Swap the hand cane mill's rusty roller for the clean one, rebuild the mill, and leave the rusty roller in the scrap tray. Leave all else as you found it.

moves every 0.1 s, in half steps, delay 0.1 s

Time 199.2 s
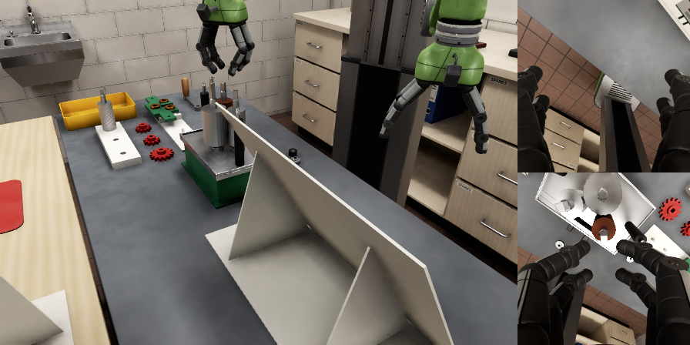C532 R482565460500600500407500537027t518478647i518522646m482522646r482479646e516526525 L572575396500600500407500537126t518574647i518426647m482426647r482574647e597539464

R496536503501490498500t500509497i500488496m500488496r500512496
R496542503t500503500i500498500m500499500r500502500
R498536503t500507498i500491498m500491498r500509498e502516505
R500522504t500515494i500480492m500480492r500520492
Rt500498501i500502502m500502502r500497502
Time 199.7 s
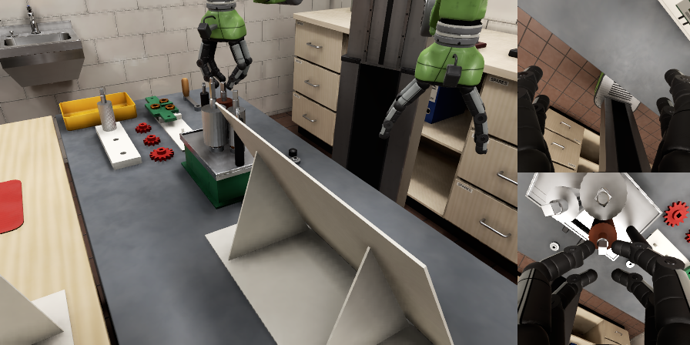C532 R481573460501600501406500533014t518485645i518515645m482515645r482486645e516531525 L572576396500600500407500537126t518574647i518426647m482426647r482574647e597539464

Rm500507503r500492503
Rt500491503i500510504
Rt500500501i500501501m500500501r500500501
Rt500505500i500495500
hold
